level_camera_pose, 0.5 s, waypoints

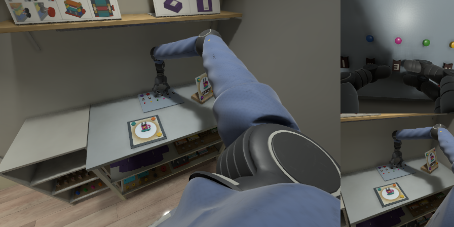R -79 664 962, 0 100 -1, -93 0 -37, 21, tips 0 -22 158, 15 21 160, -15 22 160. Camera 1498, 0 69 72, 100 0 0
R480666490500600499407500463021t500500500i500500500m500500500

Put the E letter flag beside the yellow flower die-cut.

R480672490500600499407500463021
